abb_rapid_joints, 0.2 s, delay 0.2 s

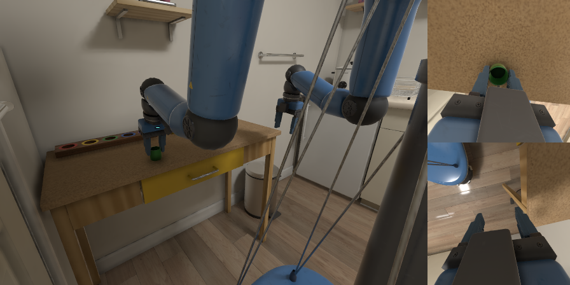R joints 22 -7 117 2 -104 -111, 382 -330 820, 10 0 -99, 99 -1 10, 70. L joints -2 7 95 -1 -85 2, 547 200 800, 29 0 -96, 0 -100 0, 41. Torso joints 672. Base. Camera -128 412 1078, 77 -54 -36, -58 -81 -2
T_ROB_R: MoveAbsJ [22.3,-7.4,116.8,2.4,-104.1,-111.2], vmax, fine, tool0;
T_ROB_R: g_MoveTo 69.9;
T_ROB_L: MoveAbsJ [-2.1,7.5,95.0,-0.5,-85.4,1.8], vmax, fine, tool0;
T_ROB_L: g_MoveTo 41.3;
Set_torso [672.1];
Set_base [0.0,0.0,0.0];

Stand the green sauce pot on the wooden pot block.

T_ROB_L: MoveAbsJ [-2.1,7.6,96.6,-0.5,-87.2,1.8], vmax, fine, tool0;
T_ROB_L: g_MoveTo 38.7;
Set_base [0.2,-0.1,0.0];
